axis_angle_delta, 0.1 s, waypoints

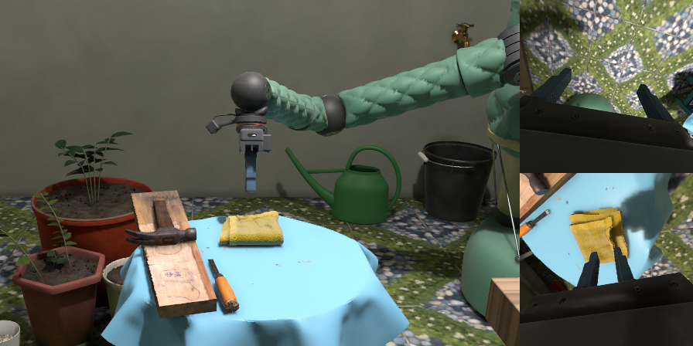R 361 -955 513, 37 0 -93, -93 2 -37, 26. L 763 -13 650, 0 0 -100, 0 -100 0, 110. Camera 1724 -1057 1016, -94 8 -33, 8 100 3

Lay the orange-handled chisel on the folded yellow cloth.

right position: 0.0 0.1 0.4; rotation: 0.30 0.95 -0.01 1.0
left position: 0.0 0.0 0.0; rotation: -0.49 -0.84 0.21 0.1
